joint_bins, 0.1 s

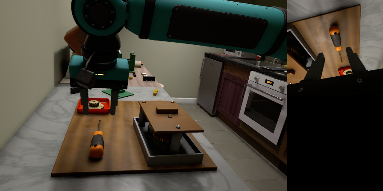R joints -11 22 66 -18 92 88, 875 82 148, 7 -30 -95, 98 20 0, 50. Camera 775 509 334, 0 -95 -32, -100 -4 9

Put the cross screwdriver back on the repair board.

128 128 128 129 128 128 115
